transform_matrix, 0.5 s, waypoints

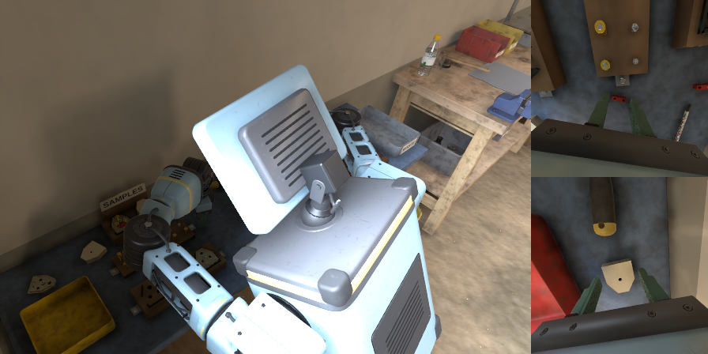R 570 -360 42, 0 0 -100, 98 -19 0, 64. L 525 -49 32, -1 0 -100, 88 -48 -1, 34. Base. Camera -72 498 973, 40 -61 -68, -79 -61 7
right matrix: 0.191 0.982 -0.001 0.570 0.982 -0.191 0.000 -0.360 0.000 -0.001 -1.000 0.042; gripper: 0.064
left matrix: 0.481 0.876 -0.005 0.525 0.876 -0.481 0.003 -0.049 0.000 -0.006 -1.000 0.032; gripper: 0.034
base: 0.000 0.000 0.000

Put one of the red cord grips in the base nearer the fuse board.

right matrix: 0.191 0.982 -0.001 0.571 0.982 -0.191 0.001 -0.360 0.000 -0.001 -1.000 0.042
left matrix: 0.481 0.876 -0.005 0.524 0.877 -0.481 0.003 -0.052 0.000 -0.006 -1.000 0.017
